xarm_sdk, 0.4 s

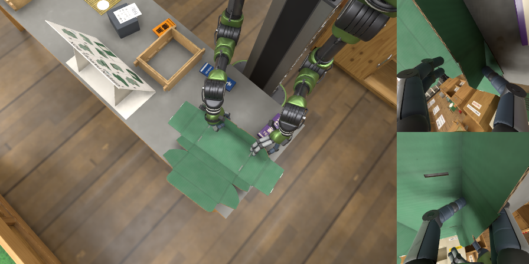R 476 83 22, -25 35 -90, -96 -20 19, 0, tips 0 -2 142, 12 12 144, -12 12 144. L 475 287 59, 73 -11 -68, -50 58 -64, 71, tips 0 45 146, 12 -43 147, -12 -43 147. Base. Camera 865 214 1167, -24 -16 -96, -67 74 5
right.set_servo_cartesian([475.6, 82.6, 22.3, 168.0, 22.5, -82.9])
right.set_gripper_position(0)
right.move_thumb(0.0, -1.5, 141.5)
right.move_index(11.5, 11.5, 144.2)
right.move_middle(-11.5, 12.4, 144.5)
left.set_servo_cartesian([475.0, 286.6, 58.9, -136.5, 21.6, -119.8])
left.set_gripper_position(477)
left.move_thumb(0.0, 45.3, 145.6)
left.move_index(11.5, -42.6, 146.7)
left.move_middle(-11.5, -42.6, 146.7)
base.move(0.0, 0.0, 0.0)

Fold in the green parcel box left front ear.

right.set_servo_cartesian([474.4, 82.5, 17.0, 167.8, 22.4, -82.9])
right.move_thumb(0.0, 17.7, 130.2)
right.move_index(11.5, -8.4, 134.3)
right.move_middle(-11.5, -11.2, 131.8)
left.set_servo_cartesian([492.9, 236.6, 70.6, -126.8, 24.6, -153.2])
left.set_gripper_position(467)
left.move_thumb(0.0, 43.5, 145.6)
left.move_index(11.5, -43.1, 146.7)
left.move_middle(-11.5, -43.1, 146.7)
base.move(-0.1, 0.0, 0.0)
